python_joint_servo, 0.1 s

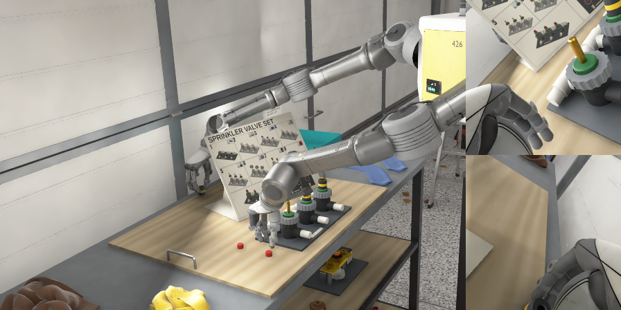R joints 43 55 -48 41 104 -40 -43, 701 -607 45, 0 0 -100, 96 29 0, 20, tips 15 30 134, 26 66 135, 7 66 135, -11 43 65. L joints 70 20 -86 67 100 -37 -36, 670 -70 63, 0 0 -100, -9 100 0, 33, tips 15 -26 134, 25 -75 135, 7 -76 136, -11 -43 71. Torso joints 843. Base. Camera 1190 1162 741, -32 -90 -30, -93 35 -7
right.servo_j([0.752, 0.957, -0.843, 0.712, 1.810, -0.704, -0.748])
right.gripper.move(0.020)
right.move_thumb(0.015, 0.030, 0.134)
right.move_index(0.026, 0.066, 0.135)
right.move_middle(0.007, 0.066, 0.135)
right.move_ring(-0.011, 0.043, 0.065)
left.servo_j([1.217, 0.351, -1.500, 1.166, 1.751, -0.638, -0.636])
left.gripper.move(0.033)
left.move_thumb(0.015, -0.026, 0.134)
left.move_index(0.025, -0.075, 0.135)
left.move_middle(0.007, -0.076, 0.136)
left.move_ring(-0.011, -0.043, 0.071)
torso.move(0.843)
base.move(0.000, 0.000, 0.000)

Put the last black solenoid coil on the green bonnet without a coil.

right.servo_j([0.805, 0.975, -0.905, 0.727, 1.841, -0.713, -0.735])
right.gripper.move(0.006)
right.move_thumb(0.016, 0.041, 0.131)
right.move_index(0.025, 0.061, 0.134)
right.move_middle(0.007, 0.060, 0.133)
right.move_ring(-0.011, 0.044, 0.062)
left.servo_j([1.217, 0.351, -1.500, 1.167, 1.751, -0.638, -0.637])
left.move_index(0.025, -0.076, 0.135)
left.move_middle(0.007, -0.076, 0.135)
left.move_ring(-0.011, -0.043, 0.072)
